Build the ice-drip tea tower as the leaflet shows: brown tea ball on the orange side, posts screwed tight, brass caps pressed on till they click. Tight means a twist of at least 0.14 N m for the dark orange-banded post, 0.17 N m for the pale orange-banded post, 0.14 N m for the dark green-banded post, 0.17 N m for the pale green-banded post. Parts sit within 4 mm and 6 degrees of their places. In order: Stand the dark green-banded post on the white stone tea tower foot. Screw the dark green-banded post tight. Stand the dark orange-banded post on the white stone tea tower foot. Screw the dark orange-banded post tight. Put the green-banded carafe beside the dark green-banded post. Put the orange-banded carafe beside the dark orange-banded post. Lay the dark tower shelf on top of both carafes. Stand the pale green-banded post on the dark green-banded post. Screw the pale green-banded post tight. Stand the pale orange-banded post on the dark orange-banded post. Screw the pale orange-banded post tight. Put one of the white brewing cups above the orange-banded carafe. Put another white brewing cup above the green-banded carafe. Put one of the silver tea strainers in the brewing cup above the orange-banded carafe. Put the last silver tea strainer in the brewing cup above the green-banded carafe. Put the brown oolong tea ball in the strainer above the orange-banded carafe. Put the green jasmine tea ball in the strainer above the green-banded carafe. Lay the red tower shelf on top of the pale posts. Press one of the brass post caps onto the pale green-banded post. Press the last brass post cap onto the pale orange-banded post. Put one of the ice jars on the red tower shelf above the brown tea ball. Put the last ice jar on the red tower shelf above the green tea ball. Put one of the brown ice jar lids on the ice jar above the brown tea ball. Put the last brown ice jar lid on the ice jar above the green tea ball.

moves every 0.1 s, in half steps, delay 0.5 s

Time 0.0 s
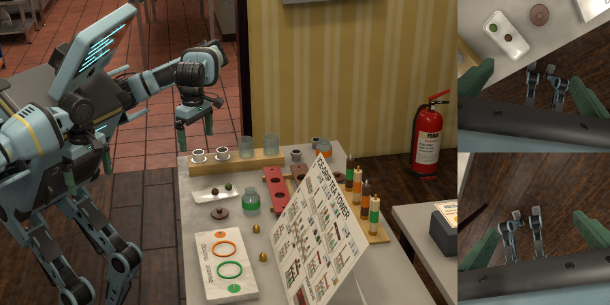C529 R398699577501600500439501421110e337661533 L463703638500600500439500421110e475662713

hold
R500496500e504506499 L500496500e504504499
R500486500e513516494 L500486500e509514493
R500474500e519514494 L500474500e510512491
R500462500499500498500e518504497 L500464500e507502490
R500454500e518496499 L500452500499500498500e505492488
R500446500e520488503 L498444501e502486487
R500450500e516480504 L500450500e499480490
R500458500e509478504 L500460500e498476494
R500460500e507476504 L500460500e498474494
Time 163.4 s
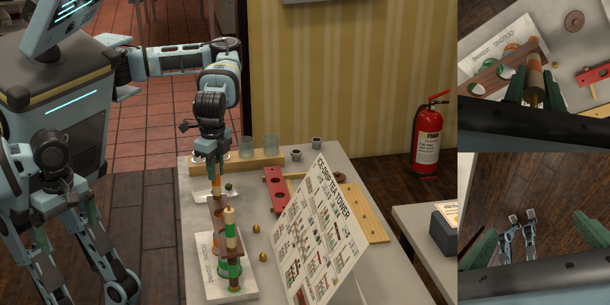C529 R403688502500600500432500426110e331643479 L478707594500600500573500568024e489648671

L500500500501608502500
L500500500501608502500
L500500500501610502500
L500500500501606502500e500498500
L500500500501606502500
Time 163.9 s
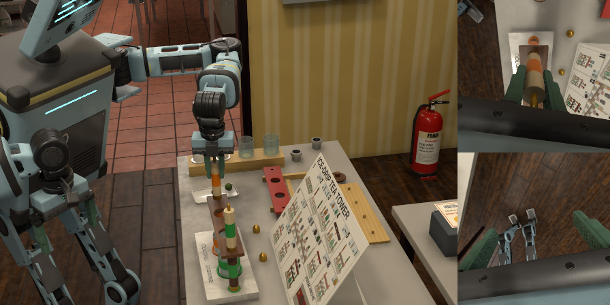C529 R403688502500600500432500426110e331643479 L478707594500600500596500472024e489647671

L500500500501608502500
L500500500501608502500
L500500500501608502500e500496500
L500500500501608502500
L500500500501606502500
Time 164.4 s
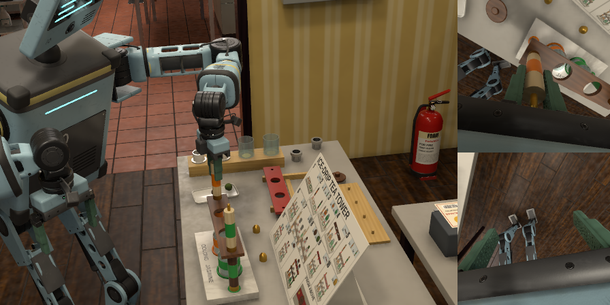C529 R403688502500600500432500426110e331643479 L478707594500600500525500403024e489647671

L500500500501600502500
L500500500502562501500
hold
L500500500500504500500
hold
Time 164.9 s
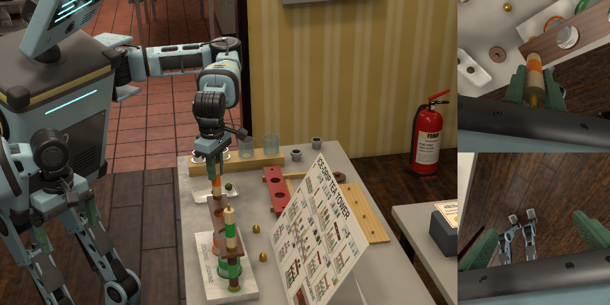C529 R403688502500600500432500426110e331643479 L478707594500600499430500428024e489648671

hold
L500500500500494500510
L500500500500484500508
L500500500500448500500e500492500
L500500500500412500500
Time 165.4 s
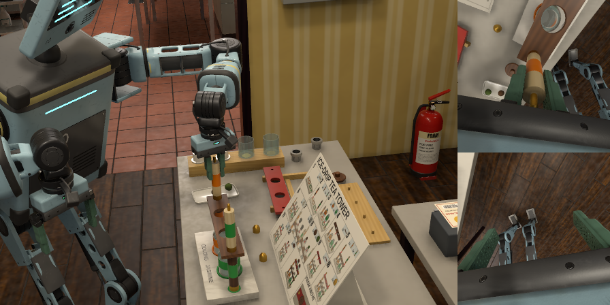C529 R403688502500600500432500426110e331643479 L478707594500600500409500460024e489648671

L500500500500396500500
L500500500500394500500
L500500500500392500500e500496500
L500500500500392500500
L500500500500392500500
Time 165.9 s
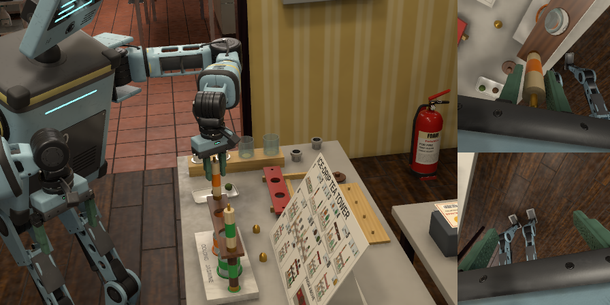C529 R403688502500600500432500426110e331643479 L478707594500600500424500435032e489647671

L500500500500392500500
L500500500500394500500e500494500
L500500500500394500500
L500500500500392500500
L500500500500392500500
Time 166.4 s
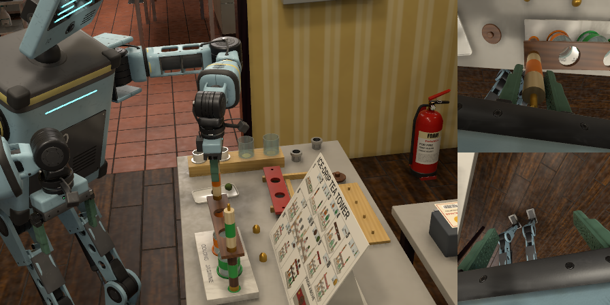C529 R403688502500600500432500426110e331643479 L478707594500600500515500401032e489648671

L500500500500394500500e499496498
L500500500502392499500
L500500500502392499500
L500500500500392500500
L500500500500392500500e501496502
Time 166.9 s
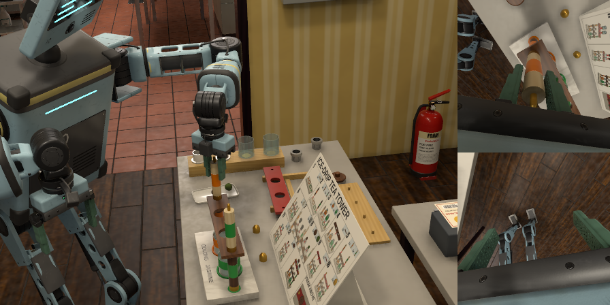C529 R403688502500600500432500426110e331643479 L478707594500600500593500462032e489648671

L500500500500392500500
L500500500499394498500
L500498500501392498500
L500500500502392499500e500496500
L500500500500402500484
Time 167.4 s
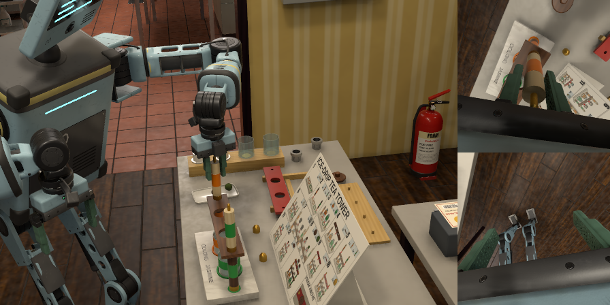C529 R403688502500600500432500426110e331643479 L478707594500600500580500560032e489647671

L500500500500444500500
L500502500500494500500
L500502500500548500500
L500502500500588500500
L500502500500606500500e500496500
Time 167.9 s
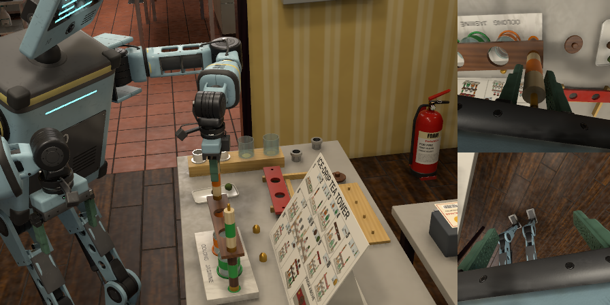C529 R403688502500600500432500426110e331643479 L478707594500600500491500600032e489647671

L500502500501610502500
L500502500501608502500
L500502500500606500500
L500502500500608500500e500498500
L500502500501608502500
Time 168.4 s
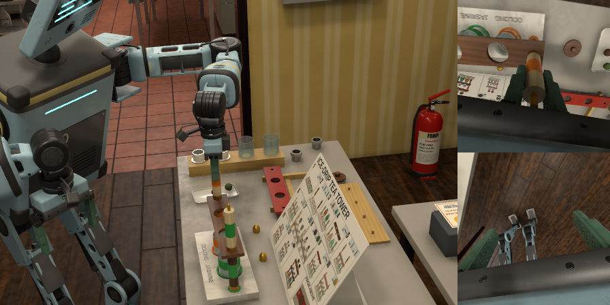C529 R403688502500600500432500426110e331643479 L478707594500600500521500598024e489647671

L500502500501608502500
L500502500501608502500
L501502502501608502500e500498500
L501502502501608502500
L500502500501606502500
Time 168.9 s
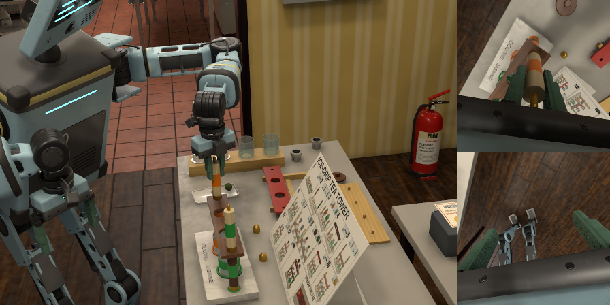C529 R403688502500600500432500426110e331643479 L478707594500600500595500532024e489647671

L500502500501608502500
L500502500501608502500e500498500
L500502500501608502500
L500502500501608502500
L500502500501608502500
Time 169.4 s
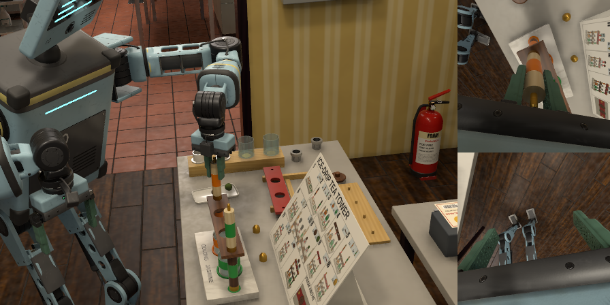C529 R403688502500600500432500426110e331643479 L478707594500600500576500435024e489648671

L500502500501608502500e501498502
L500502500501608502500
L500502500501608502500
L500502500501602502500
L500502500501562502500
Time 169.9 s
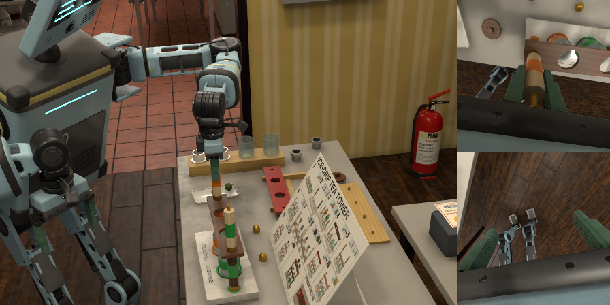C529 R403688502500600500432500426110e331643479 L478707594500600500485500401024e489648671

hold
hold
hold
L500502500500496500510
L500502500502484499508
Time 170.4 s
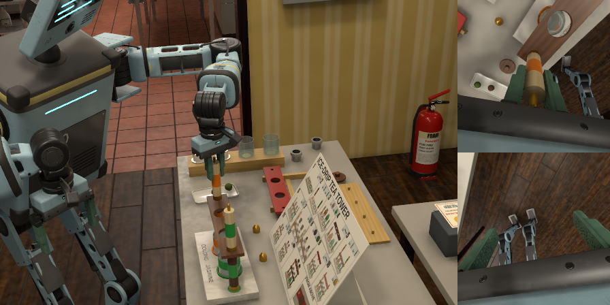C529 R403688502500600500432500426110e331643479 L478707594500600500410500456024e489648671

L502500499502448501500e501492498
L500498500500412500500
L500498500500394500500
L500498500500392500500
L500502500500392500500e500496500
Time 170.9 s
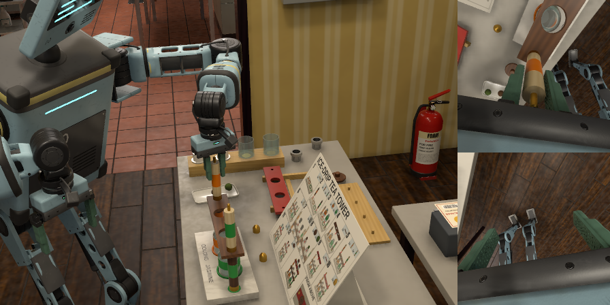C529 R403688502500600500432500426110e331643479 L478708594500600500411500455032e489648671

L500502500500392500500
L500500500500392500500
L500500500500392500500
L500500500500392500500e499496498
L500500500502392499500
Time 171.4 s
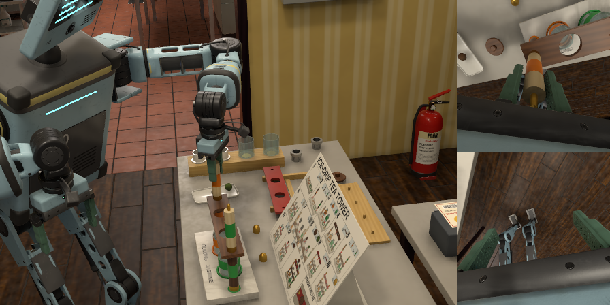C529 R403688502500600500432500426110e331643479 L478707594500600500474500403032e489648671

L500500500501392498500
L500500500499392498500
L500500500500392500500e500496500
L500500500500394500500
L499500498500394500500
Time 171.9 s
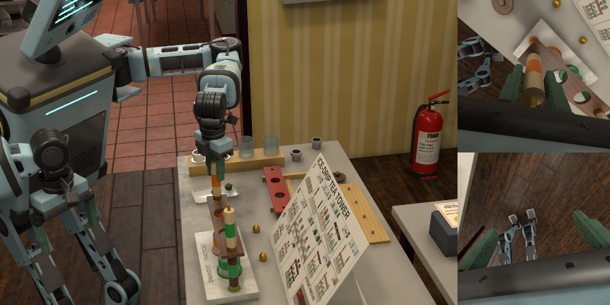C529 R403688502500600500432500426110e331643479 L478707594499600500577501436032e489647671

L500500500500394500500
L500500500502392499500e500496500
L500500500502392499500
L500500500499394498500
L500500500499394498500
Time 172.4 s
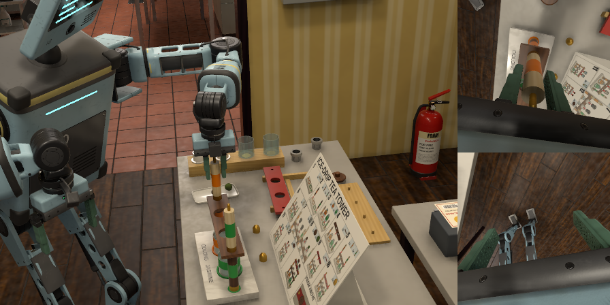C529 R403688502500600500432500426110e331644479 L478707594500600500595500532032e489648671

L500500500500392500500e500496500
L500500500500402500484
L500500500500442500500
L500500500500492500500
L500500500500548500500
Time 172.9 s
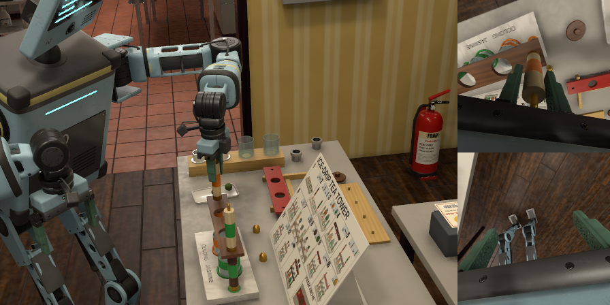C529 R403688502500600500432500426110e331643479 L478707594500600500521500598032e489648671

L500500500500588500500
L500500500500604500500e499496498
L500500500500606500490
L500500500500608500500
L500500500500608500500
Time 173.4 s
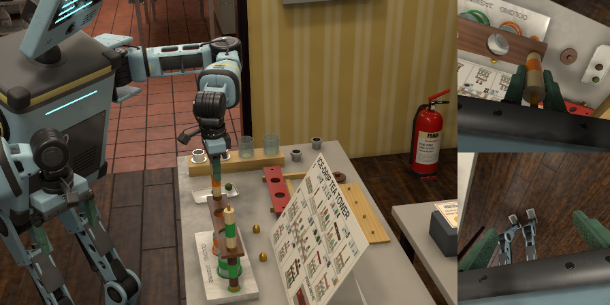C529 R403688502500600500432500426110e331644479 L478707594500600500491500600024e489647671

L500500500500606500500e499498498
L500500500500606500500
L501500502500606500500
L501500502500606500500
L501500502500606500500e499496498
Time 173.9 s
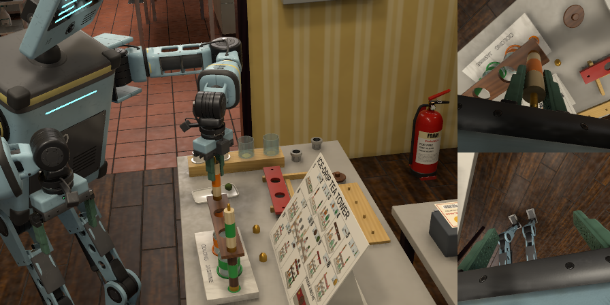C529 R403688502500600500432500426110e331643479 L478707594500600500580500560024e489648671

L500500500500606500500
L500500500500608500500
L501500502501606502500
L501500502501608502500e500498500
L501500502500606500500
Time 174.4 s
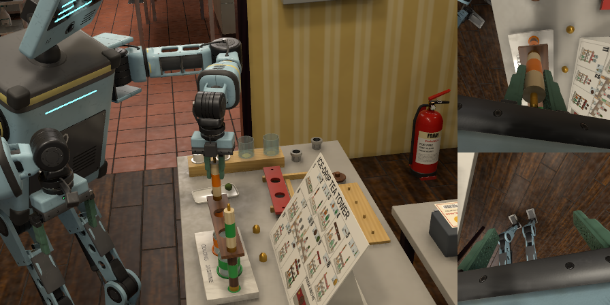C529 R403688502500600500432500426110e331643479 L478707594500600500596500473024e489648671

L502500499501606502500
L502500499501606502500
L502500499500606500500e500496500
L502500499500604500500
L502500499500586500500
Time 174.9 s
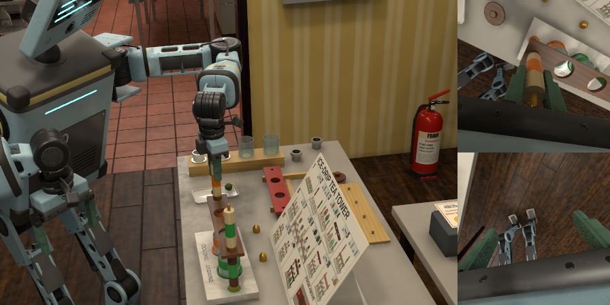C529 R403688502500600500432500426110e331643479 L478708594500600500517500402024e489648671

L500500500500568500500
L500500500500564500500
L500500500500558500500
L500500500500536500500
hold
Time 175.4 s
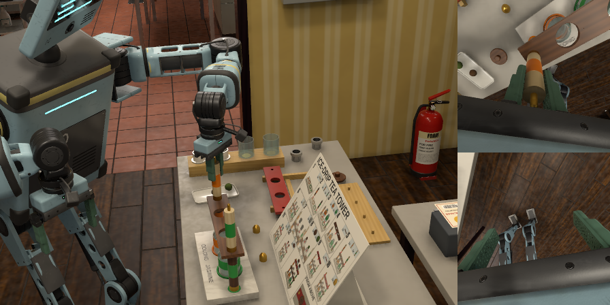C529 R403688502500600500432500426110e331643479 L478708594500600500431500427024e489648671

hold
L500500500500502500512
hold
hold
hold
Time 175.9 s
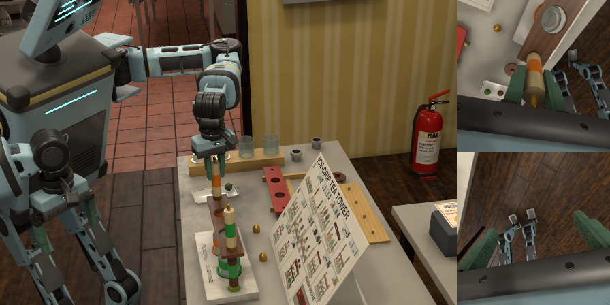C529 R403688502500600500432500426110e331643479 L478708594500600500409500459024e489648671

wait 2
L500482500e500484500
L501460502
L500436506500498500500
L500424516501494502528
L501436549501486502500
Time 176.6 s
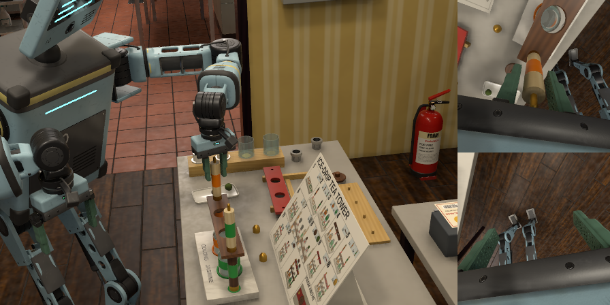C529 R403688502500600500432500426110e331643479 L478708594500600500409500460036e489648671

L502464582500478500500
L502490599500474500500
L501508603500472500500
L501522601502472501500
L501530601502472501500
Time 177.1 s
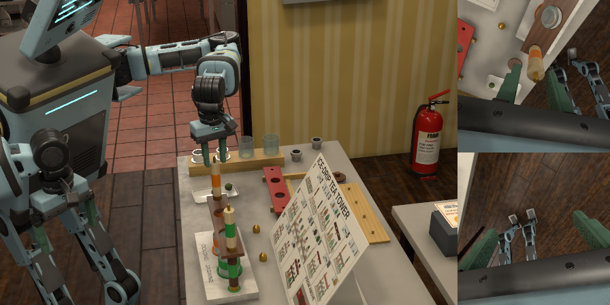C529 R403688502500600500432500426110e331643479 L478695596500600500409500458043e489642673

L503534601502472499500
L502538599502472499500
L502540597500474500500
L501542595500474500500
L501544595502474499500
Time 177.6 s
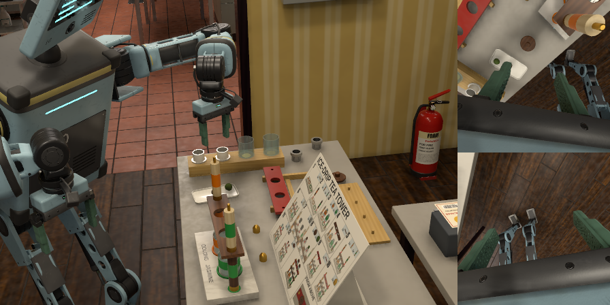C529 R403688502500600500432500426110e331643479 L479693624500600500424500435064e479645705

L501546595502474499500e418510566
L501546593500474500500e415512561
L501548595500474500500e414508550
L503548593500474500500e420502541
L501554593502476499500e424504533
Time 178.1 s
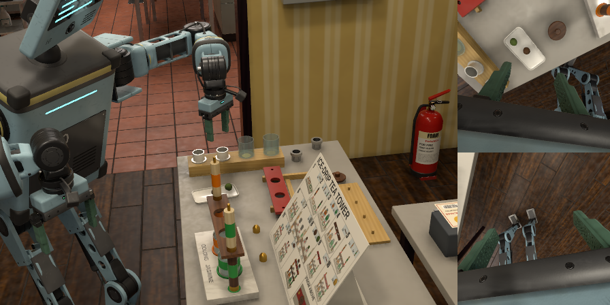C529 R403688502500600500432500426110e331643479 L480705651500600500443500418064e458650729

L501554589502476499500
L501554587500476500500
L499552581500478500500
L500550568502482499500
L501540548502486499500e481504505
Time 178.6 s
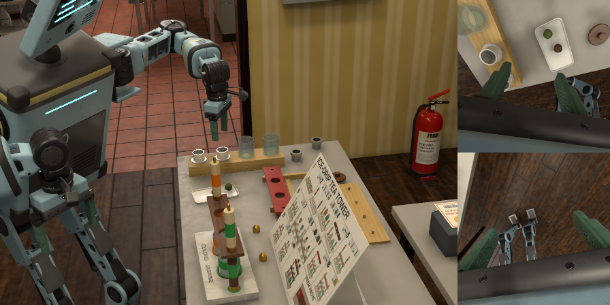C529 R403688502500600500432500426110e331644479 L480718677499600500466500406064e436651742

L501528527500492500500
L501514512
hold
hold
L499500498
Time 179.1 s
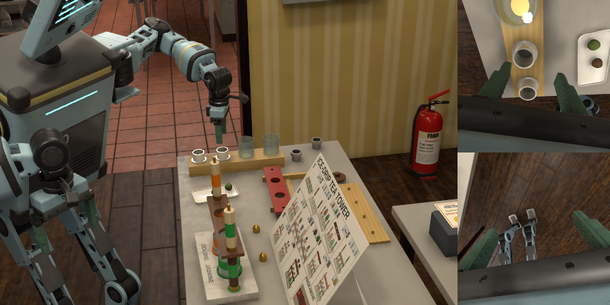C529 R403688502500600500432500426110e331644479 L481732697499600500483500401064e426650745

L499502498
L499516496
L498532494499500498500
L499544496
L500548500
L500540500e519508495
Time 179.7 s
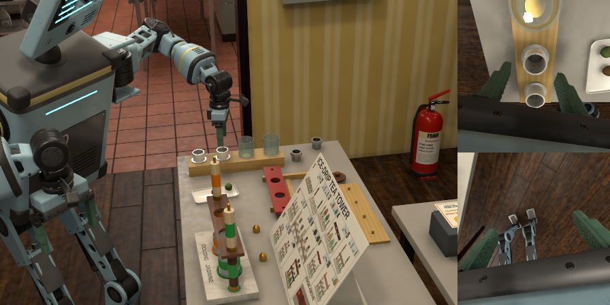C529 R403688502500600500432500426110e331644479 L481736701499600500487500401064e424651745

L500528500e512506497
L498516501e506502498
Le500502500
hold
L500500500500500500473
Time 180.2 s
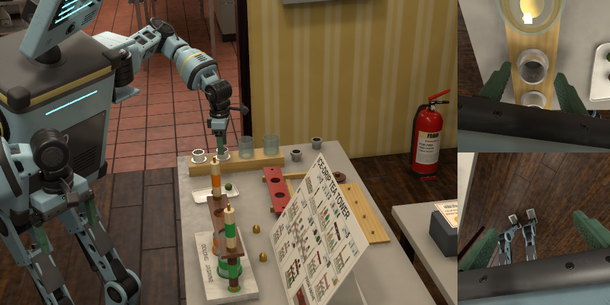C529 R403688502500600500432500426110e331643479 L481746700500600500487500401064e430652744

hold
hold
hold
hold
hold
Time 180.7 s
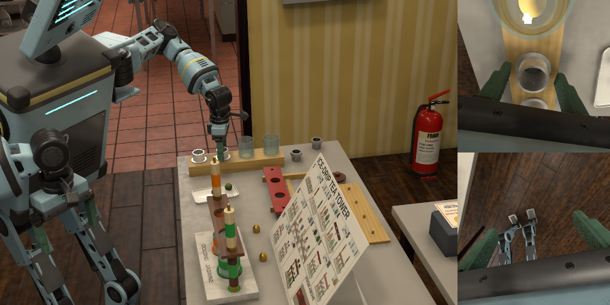C529 R403688502500600500432500426110e331643479 L480749700500600500487500401064e431652743

L502498499500500500494
hold
L500500500
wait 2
L500480500
L500456500
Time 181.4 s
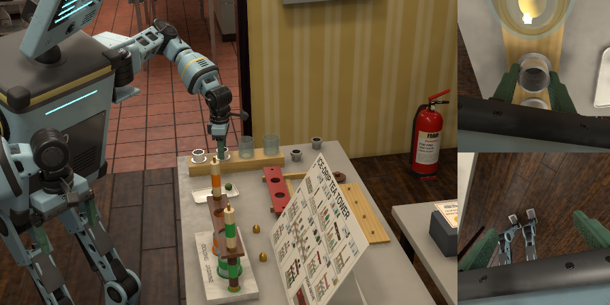C529 R403688502500600500432500426110e331643479 L481749700500600500487500401042e431652743

L499430496e467496509
L501410489e465496509
L503402464500504500500e486496504
L502406437501510502500e519500495
L503414418501514502500e544504488
L503424412500514500500
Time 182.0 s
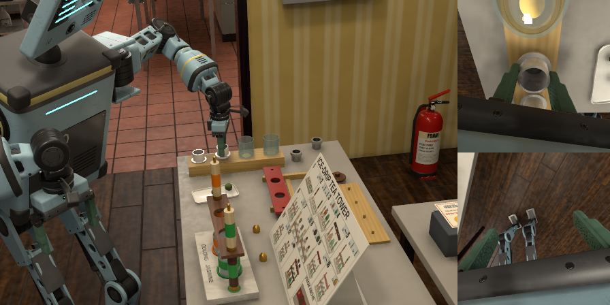C529 R403688502500600500432500426110e331643479 L481742700500600500487500401042e426651745

L501428406500514500500
L503432404499516502500
L502438402499516502500
L503440398500516500500
L503442398500516500500
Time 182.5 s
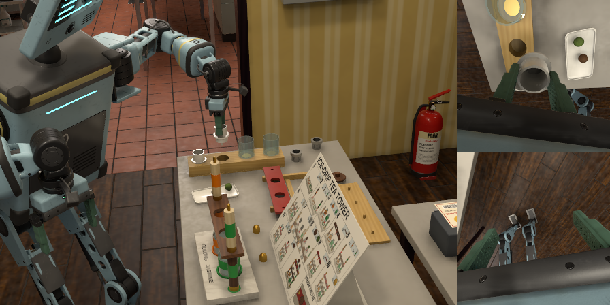C529 R403688502500600500432500426110e331643479 L481719688500600500481500402042e428651744

L503442398498516501500
L501446398498516501500
L501448396500518500500e582472407
L502450394500518500500e573468403
L504452393498516501500e561466398
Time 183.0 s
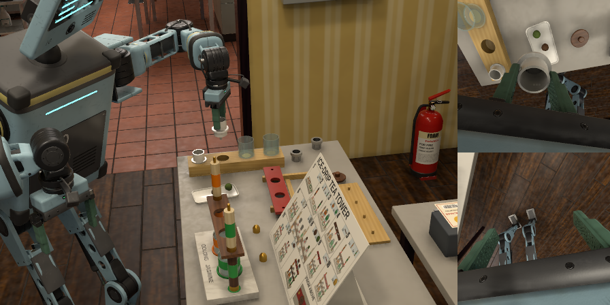C529 R403688502500600500432500426110e331643479 L481699658500600500465500406042e458649729

L503456391498516501500
L502458392500518500500
L501464390500518500500
L502468387498518499500
L502476387498518499500e514474392
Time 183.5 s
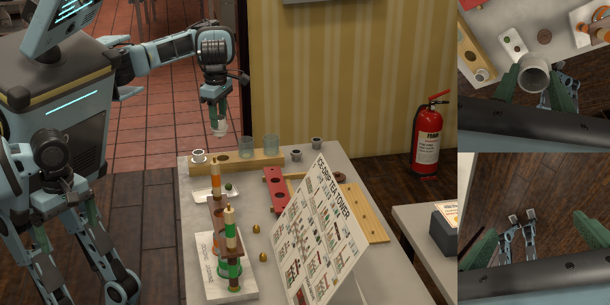C529 R403688502500600500432500426110e331643479 L481684630500600500450500413042e479642703

L503486389499518498500
L504512393499518498500
L503542406499516498500
L501580444
L501608479498504501500
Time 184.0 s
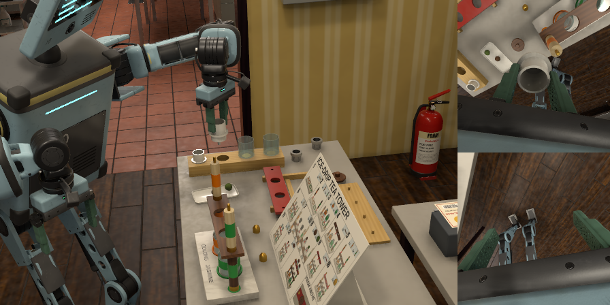C529 R403688502500600500432500426110e331643479 L482674599499600500436500423042e488635672

L502610499
L503598503e504542507
L501572502
L499548502
L501522502
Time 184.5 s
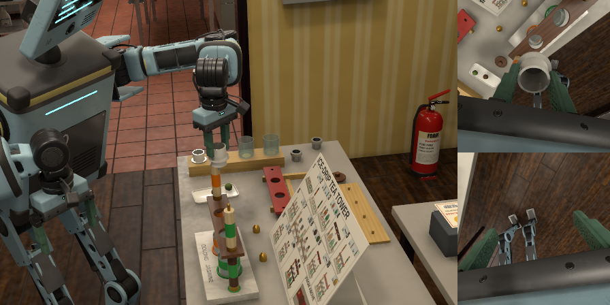C529 R403688502500600500432500426110e331643479 L482682576500600501427501431042e488637653

L501508502
hold
hold
L496516501
L494534502
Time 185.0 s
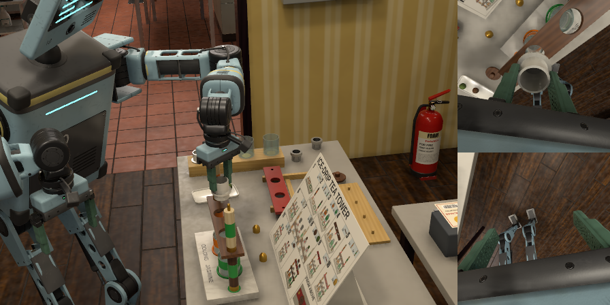C529 R403688502500600500432500426110e331644479 L482705576500600500427500432042e489649654

L494540502
L498536501
L500536500501500498500
L500536500
L500532500500500500500
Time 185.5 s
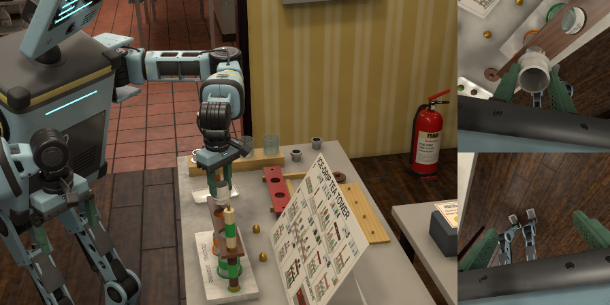C529 R403688502500600500432500426110e331643479 L481708576500600500427500432042e489649654

L498528501
L499524502
hold
hold
hold
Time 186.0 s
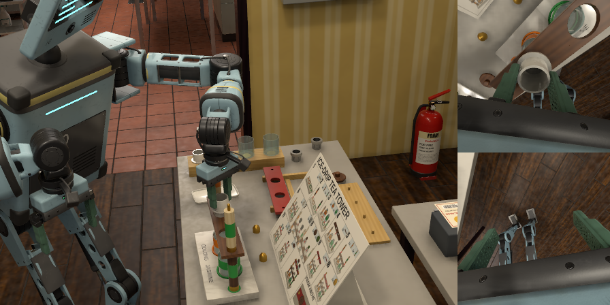C529 R403688502500600500432500426110e331643479 L481718576501600500427501432042e489655653

L499500504502500499512
hold
hold
hold
hold
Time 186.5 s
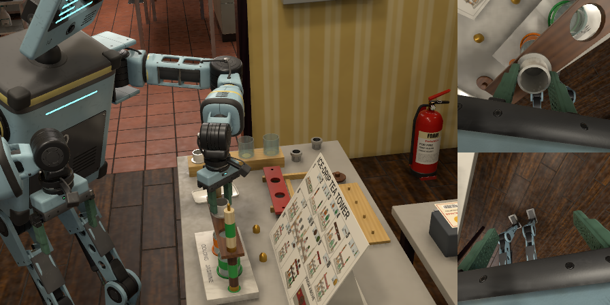C529 R403688502500600500432500426110e331644479 L481721576500600499427500432042e489656653

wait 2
L499480498
L499458498499500502500
L499432498
L501414504500500500510
L506400515500498500500e501446518
